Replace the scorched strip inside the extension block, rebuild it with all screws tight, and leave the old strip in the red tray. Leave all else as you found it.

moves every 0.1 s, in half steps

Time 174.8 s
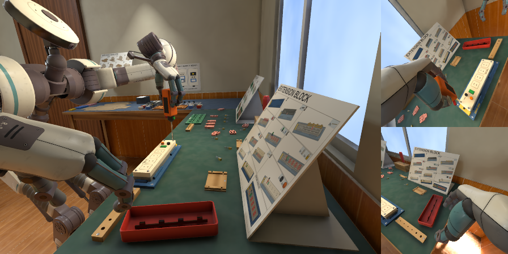C517 R458544314499591542600500502080t521508653i530608655m506608655e320501298 L476530445499600502426498567036t522471653i531415654m506415654e464496576

hold
L502516501
hold
hold
hold
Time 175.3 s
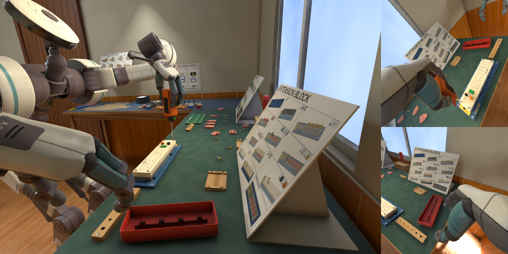C517 R458544314499591542600500502080t521508653i530608655m506608655e320501298 L476530445499600502426498567036t522471653i531415654m506415654e464496576

hold
hold
hold
hold
hold
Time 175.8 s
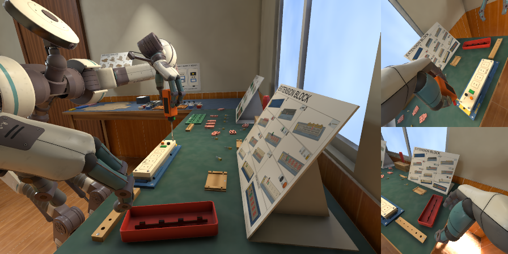C517 R458544314499591542600500502080t521508653i530608655m506608655e320501298 L476530445499600502426498567036t522471653i531415654m506415654e464496576

hold
hold
hold
hold
hold
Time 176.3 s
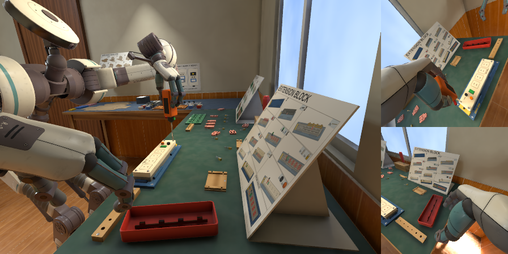C517 R458544314499591542600500502080t521508653i530608655m506608655e320501298 L477530445499600502426498567036t525471653i531415654m506416654e464496576

hold
hold
Lt495469491m500506498
Lt492469490i500521494m500504498
Lt489468490
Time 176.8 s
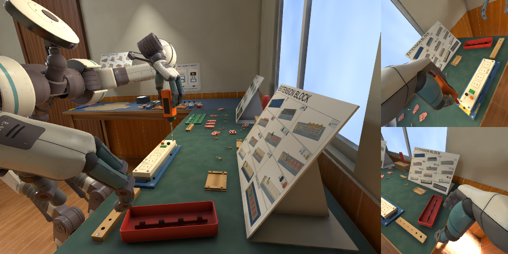C517 R458544314499591542600500502080t521508653i530608655m506608655e320501298 L477530446499600502425498566034t531472653i529414654m506420653e464496576

hold
Lt488469491
hold
Lt487469490m501504499
hold
Lt486469490
hold
Lt485469490
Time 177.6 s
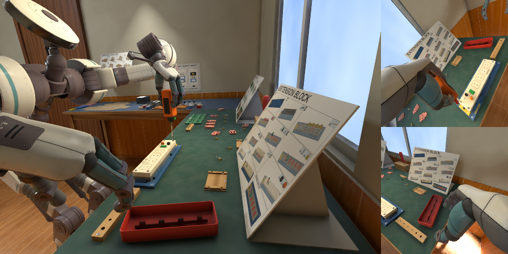C517 R458544314499591542600500502080t521508653i530608655m506608655e320501298 L477530445499600502424498566035t530471653i529414654m506419653e464496575

L500512500500504500500
L500512500500498500500t484469490
L500512500501490503500
L503512499502478501500t484469490e507488484
L504512500502466501500
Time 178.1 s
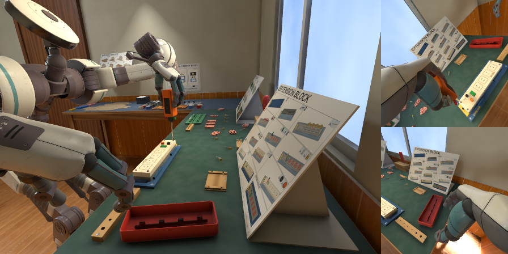C517 R458544314499591542600500502080t521508653i530608655m506608655e320501298 L477530445499600502415498553035t523471653i529414654m506416654e465494573

L502512501502460501500
L502512501502460501500t491471490m501510497
L502512501502470501500
L501510503502480501500t499471491i500518495
L501510503502490501500t502470492
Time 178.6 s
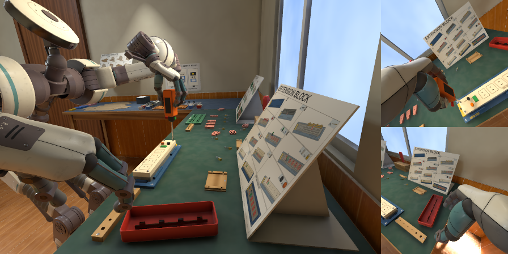C517 R458544314499591542600500502080t521508653i530608655m506608655e320501298 L477531445498600501403498526035t512471652i531418654m507413654e468492566

hold
Lt505469492
Lt506469492i499515496
hold
Lt508469492m499512496
hold
Lt509469492
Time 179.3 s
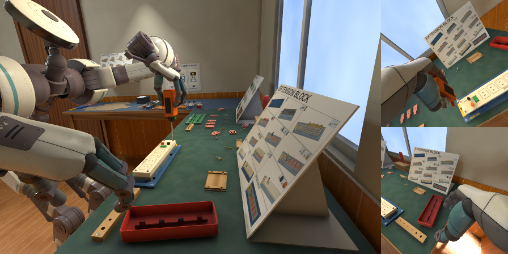C517 R458544314499591542600500502080t521508653i530608655m506608655e320501298 L477531445498600501403498526036t514472652i530417654m507414654e468492565

hold
hold
Lt508468491i500516495
hold
hold
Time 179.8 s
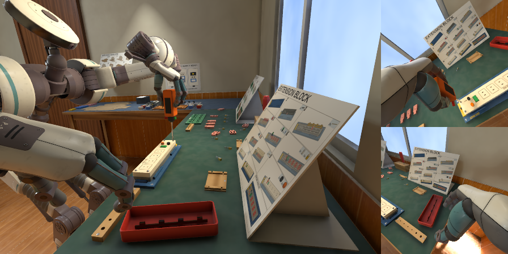C517 R458544314499591542600500502080t521508653i530608655m506608655e320501298 L477531445498600501404498526036t517472653i531417654m507414654e469492565

L500504500502504501500t508468491m499511497
L500498500502510501500
L502492501500512500500e493494515
L502488501500510500500
L498488499500506500500
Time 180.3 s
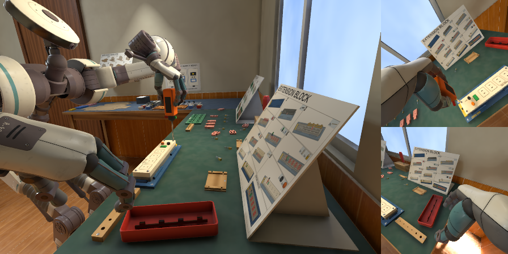C517 R458544314499591542600500502080t521508653i530608655m506608655e320501298 L477529445498600502406498534036t520472653i531416654m506415654e468491567

L498494499
hold
Lt506468491i499518495
hold
hold
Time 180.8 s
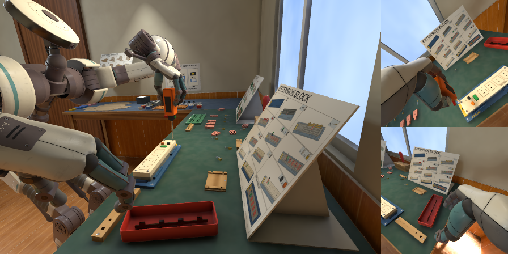C517 R458544314499591542600500502080t521508653i530608655m506608655e320501298 L477529445498600502406497534036t521471653i530415654m506415654e468491567

L500492500
L500488500
L497488501500502500500
L496492500
L493496501500506500500
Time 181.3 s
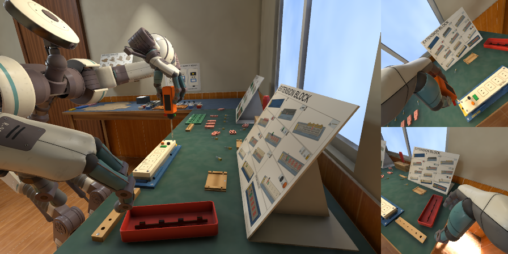C517 R458544314499591542600500502080t521508653i530608655m506608655e320501298 L477527445498600502407498536036t522471653i530415654m506415654e467490567

L488498503500512500500
L480498506500522500500
L473498507499532502500
L468498508499536502500
L468498508498534499500e484506532
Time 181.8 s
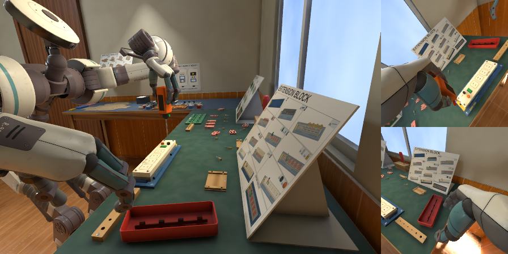C517 R458544314499591542600500502080t521508653i530608655m506608655e320501298 L470527447499600503418497558036t522471653i530415654m506415654e465493573

L473498506500526500500
L481498503499520502500
L491496500
L499498502
hold
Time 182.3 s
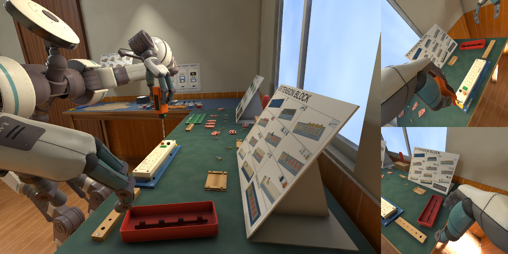C517 R458544314499591542600500502080t521508653i530608655m506608655e320501298 L467527447499600502426498567036t522471653i530415654m506415654e463493577

hold
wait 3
L498506499
L496514498497500501500
L498518499
L500514500
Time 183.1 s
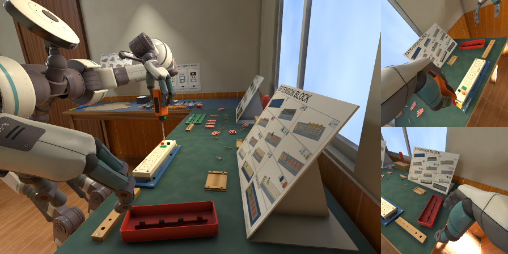C517 R458544314499591542600500502080t521508653i530608655m506608655e320501298 L467530447498600501426498567036t522471653i530415654m506415654e463495578

L500512500
L500514500
L500516500
hold
L500518500
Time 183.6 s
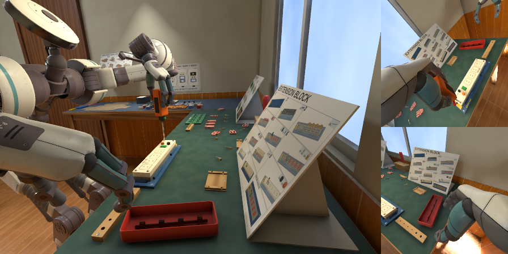C517 R458544314499591542600500502080t521508653i530608655m506608655e320501298 L467530447499600501426498567036t522471653i530415654m506415654e463496578

hold
L500518500t502469491
L499520502
hold
hold
